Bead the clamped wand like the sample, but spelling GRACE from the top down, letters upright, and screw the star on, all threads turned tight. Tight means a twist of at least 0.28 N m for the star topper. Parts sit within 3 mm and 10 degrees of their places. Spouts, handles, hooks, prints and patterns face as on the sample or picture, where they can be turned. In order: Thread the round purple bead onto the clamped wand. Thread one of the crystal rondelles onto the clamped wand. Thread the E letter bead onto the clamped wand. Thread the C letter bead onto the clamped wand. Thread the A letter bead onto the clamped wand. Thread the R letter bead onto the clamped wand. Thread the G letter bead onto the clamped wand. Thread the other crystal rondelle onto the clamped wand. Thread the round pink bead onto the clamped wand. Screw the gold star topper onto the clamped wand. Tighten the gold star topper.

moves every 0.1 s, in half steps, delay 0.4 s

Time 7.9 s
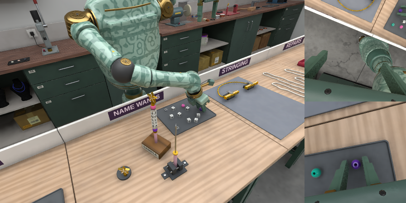C536 R559636419536591522551501414018e474562393 L574542493500600500423500436110e556476562

hold
hold
hold
R500490500
R499476498501500502500
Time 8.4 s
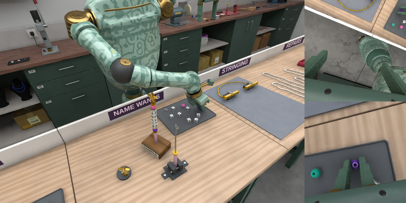C536 R559636419536591522550501414018e473562392 L574542493500600500423500436110e556476562

R499456496
R495440491
R483430472
R471428451
R465428438
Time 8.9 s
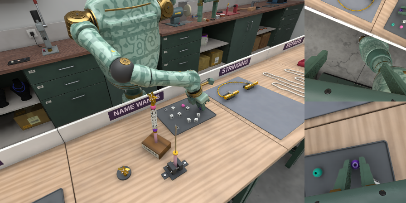C536 R559633418535591522550501413018e473559390 L574542493500600500423500436110e556476562

R462430433
R462430433
R461430434
R461430434
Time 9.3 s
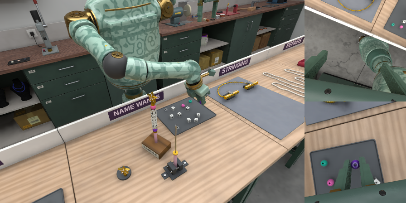C536 R555618411536591522550501413018e466549381 L574542493500600500423500436110e556476562

R462432431
R460436427
R459440428
R455448425
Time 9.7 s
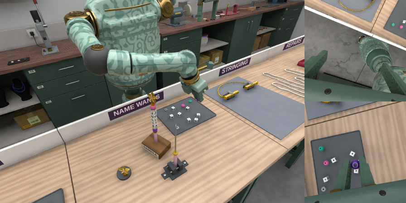C536 R546602396536591522550501413018e456540373 L574542493500600500423500436110e556476562

R454454421
R454458417
R454464415
R452466415
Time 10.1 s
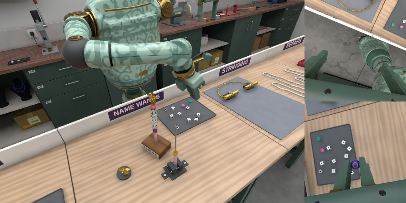C536 R538589380536591522550501413018e445532368 L574542493500600500423500436110e556476562

R452468415
R452472415
R454478417500500500500
R462486425
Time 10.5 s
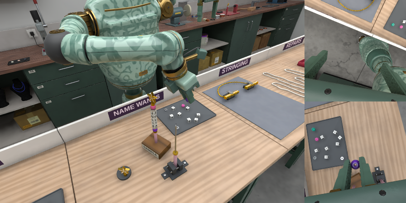C536 R527580362536591522550501414018e438528366 L574542493500600500423500436110e556476562

R471494438
R482498456
R488500474
R494500489
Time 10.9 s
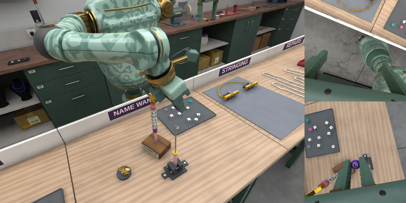C536 R517574343536591523550502414018e435525366 L574542493500600500423500436110e556476562

hold
hold
hold
hold
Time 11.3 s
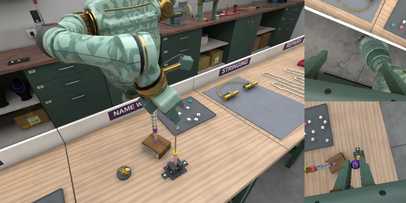C536 R513574334536591522550502414018e437525367 L574542493500600500423500436110e556476562

R507502506
R512506510
R513510512
R511512513
R507514508
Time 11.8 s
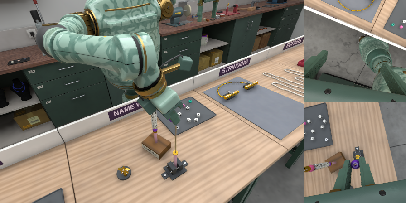C536 R513574334536591522550501413018e438525367 L574542493500600500423500436110e556476562

R501514502
R500514500
R500514500
R498516501
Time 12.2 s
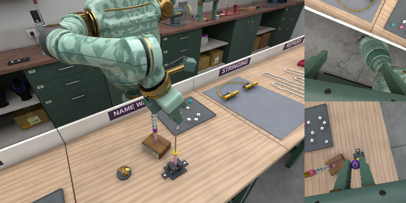C536 R516577337536591522550501414018e439526367 L574542493500600500423500436110e556476562

R498522501
R500542500
R502554499
R502564499
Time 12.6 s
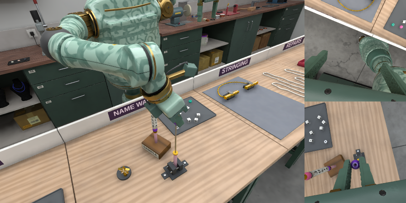C536 R516580337536591522550501414018e438528367 L574542493500600500423500436110e556476562

R500568500
R500570500
R500568500
R500558500
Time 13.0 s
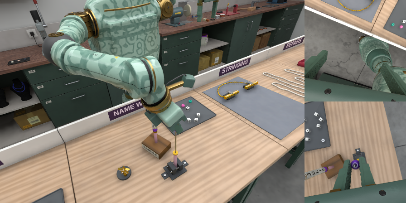C536 R516590337536591522550502414018e439534367 L574542493500600500423500436110e556476562

R500546500
R500530500498498501500
R500516500
R500506500
